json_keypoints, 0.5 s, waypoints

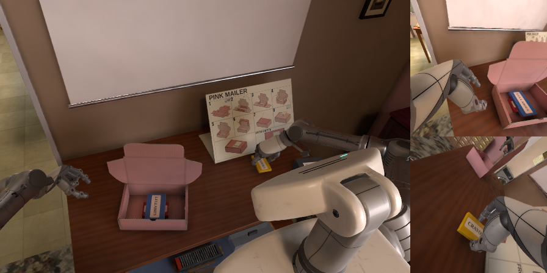R 631 -328 808, 24 0 -97, 12 99 3, 33, tips 13 15 134, 16 82 135, 7 47 74, -11 43 66. L 623 356 932, -12 -62 -77, -98 19 0, 23, tips 14 -23 134, 17 -78 136, 7 -47 80, -11 -43 71. Base. Camera -63 258 1745, 67 -30 -68, -36 -93 6
{"right": {"points": [602.3, -327.1, 924.7, 628.2, -353.8, 807.6, 634.3, -301.2, 808.9], "thumb": [12.8, 15.4, 133.8], "index": [16.2, 82.2, 135.4], "middle": [7.1, 46.8, 73.9], "ring": [-10.7, 43.4, 65.6]}, "left": {"points": [637.9, 431.3, 1024.2, 601.8, 360.6, 931.7, 644.4, 352.2, 931.6], "thumb": [14.0, -22.8, 134.4], "index": [16.5, -78.2, 135.5], "middle": [6.6, -46.6, 79.6], "ring": [-10.9, -43.2, 70.9]}, "base": [0.0, 0.0, 0.000]}

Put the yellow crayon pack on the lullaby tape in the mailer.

{"right": {"points": [530.1, -231.2, 961.4, 556.2, -251.3, 844.4, 562.1, -213.7, 845.5], "thumb": [13.7, 31.7, 131.8], "index": [17.4, 68.5, 133.3], "middle": [7.1, 47.9, 68.0], "ring": [-10.8, 45.3, 60.6]}, "left": {"points": [636.8, 431.7, 1024.7, 600.7, 361.0, 932.1, 643.4, 352.6, 932.1], "thumb": [13.7, -22.9, 134.4], "index": [16.5, -77.7, 135.5], "middle": [6.6, -46.2, 79.4], "ring": [-11.0, -43.8, 70.2]}, "base": [0.0, 0.1, 0.000]}
